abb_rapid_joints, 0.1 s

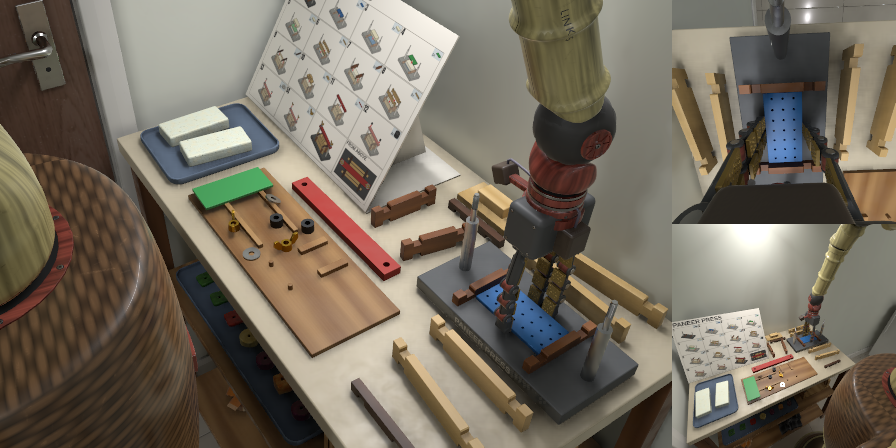R joints 4 50 21 86 0 23 77, 625 -40 45, -1 0 -100, -99 -15 1, 56. Torso joints 404. Camera 140 -510 732, 32 69 -66, 91 -42 0
MoveAbsJ [4.0,50.2,21.0,86.4,0.2,22.7,77.4], vmax, fine, tool0;
g_MoveTo 55.9;
Set_torso [404.3];

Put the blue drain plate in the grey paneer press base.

MoveAbsJ [4.0,50.5,20.9,86.1,0.5,23.1,77.1], vmax, fine, tool0;
g_MoveTo 70.9;
